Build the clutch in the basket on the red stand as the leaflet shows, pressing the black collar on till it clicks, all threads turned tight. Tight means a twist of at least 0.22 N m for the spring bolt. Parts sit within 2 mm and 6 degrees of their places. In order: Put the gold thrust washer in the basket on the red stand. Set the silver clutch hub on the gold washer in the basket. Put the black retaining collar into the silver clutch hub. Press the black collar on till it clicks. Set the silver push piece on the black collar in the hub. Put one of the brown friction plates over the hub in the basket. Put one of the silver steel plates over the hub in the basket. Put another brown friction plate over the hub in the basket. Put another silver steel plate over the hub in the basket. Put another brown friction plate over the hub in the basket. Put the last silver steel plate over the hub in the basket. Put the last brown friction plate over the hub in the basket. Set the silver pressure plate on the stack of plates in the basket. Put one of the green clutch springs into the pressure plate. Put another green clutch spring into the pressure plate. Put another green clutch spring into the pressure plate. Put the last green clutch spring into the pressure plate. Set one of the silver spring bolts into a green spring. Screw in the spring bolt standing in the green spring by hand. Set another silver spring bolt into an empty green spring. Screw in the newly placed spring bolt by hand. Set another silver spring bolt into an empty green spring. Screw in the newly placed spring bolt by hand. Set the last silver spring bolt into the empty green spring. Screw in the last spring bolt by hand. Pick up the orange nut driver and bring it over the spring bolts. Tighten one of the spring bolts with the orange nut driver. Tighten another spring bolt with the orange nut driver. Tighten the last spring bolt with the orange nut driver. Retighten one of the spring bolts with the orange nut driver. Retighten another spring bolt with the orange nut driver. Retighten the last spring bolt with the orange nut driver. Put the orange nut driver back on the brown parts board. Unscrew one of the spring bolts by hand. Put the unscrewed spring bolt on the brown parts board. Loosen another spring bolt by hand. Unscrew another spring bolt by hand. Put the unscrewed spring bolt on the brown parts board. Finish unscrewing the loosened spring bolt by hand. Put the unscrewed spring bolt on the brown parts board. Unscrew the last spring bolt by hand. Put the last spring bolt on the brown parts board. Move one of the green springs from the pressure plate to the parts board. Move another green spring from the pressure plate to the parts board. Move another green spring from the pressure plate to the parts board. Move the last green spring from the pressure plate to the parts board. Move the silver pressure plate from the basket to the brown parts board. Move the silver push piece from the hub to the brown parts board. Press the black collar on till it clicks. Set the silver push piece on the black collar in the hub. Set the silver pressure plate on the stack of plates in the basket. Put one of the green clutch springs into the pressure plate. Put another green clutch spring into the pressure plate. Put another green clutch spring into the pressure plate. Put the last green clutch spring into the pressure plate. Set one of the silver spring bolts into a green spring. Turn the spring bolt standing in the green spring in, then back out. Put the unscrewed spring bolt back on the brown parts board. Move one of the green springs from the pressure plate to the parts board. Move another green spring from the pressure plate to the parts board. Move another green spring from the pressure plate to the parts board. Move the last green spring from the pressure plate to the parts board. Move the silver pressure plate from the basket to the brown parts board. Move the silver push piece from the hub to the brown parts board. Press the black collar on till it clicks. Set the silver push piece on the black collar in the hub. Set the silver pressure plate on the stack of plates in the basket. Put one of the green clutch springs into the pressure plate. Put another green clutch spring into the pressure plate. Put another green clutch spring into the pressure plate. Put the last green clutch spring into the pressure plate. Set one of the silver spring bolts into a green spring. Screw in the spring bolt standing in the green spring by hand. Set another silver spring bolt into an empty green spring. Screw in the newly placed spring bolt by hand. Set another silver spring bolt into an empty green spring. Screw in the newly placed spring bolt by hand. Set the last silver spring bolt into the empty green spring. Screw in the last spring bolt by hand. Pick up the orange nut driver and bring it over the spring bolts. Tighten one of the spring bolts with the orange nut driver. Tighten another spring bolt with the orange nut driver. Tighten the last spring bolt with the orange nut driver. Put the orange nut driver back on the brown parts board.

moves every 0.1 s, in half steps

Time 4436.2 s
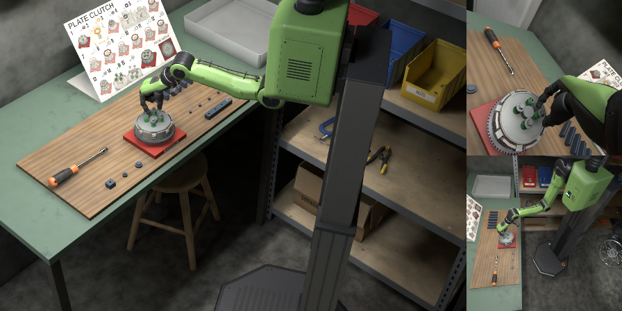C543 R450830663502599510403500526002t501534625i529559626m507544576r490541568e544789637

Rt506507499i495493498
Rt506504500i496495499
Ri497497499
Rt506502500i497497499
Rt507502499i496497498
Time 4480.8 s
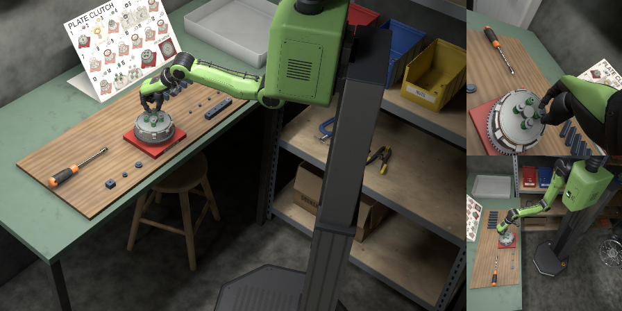C543 R450831663502599510403500526002t507535625i521559626m506545577r490541568e544789637

Rt510503499i496497499
Ri497496499
Rt505500500i498502500
Rt503497500i498504500
Rt503496500i499505500
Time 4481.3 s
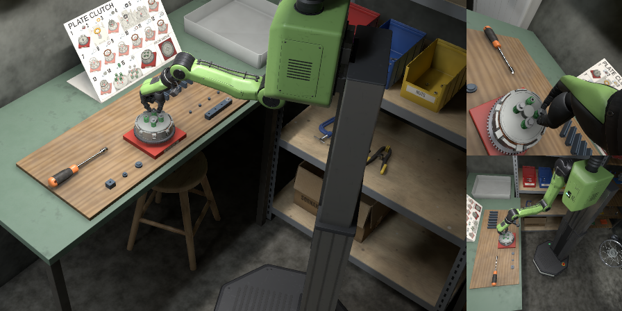C543 R450831663502599510403500526008t514531625i515562626m506545577r490541568e544789637

Rt498497500i502504500
Rt492500500i508501500
Rt487505500i512497500
Rt488507499i512494499
Rt494508499i506493499
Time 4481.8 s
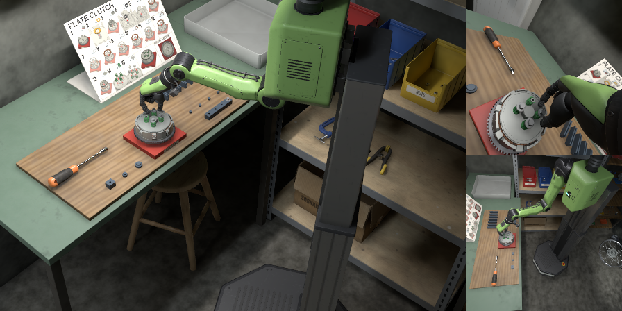C543 R450831663502599510403500526007t503532625i527562626m506545577r490541568e544789637

Rt500507499i500493499
Rt505507500i496493499
Rt506506500i496494499
Rt505503500i497497499
Rt505502500i497498499
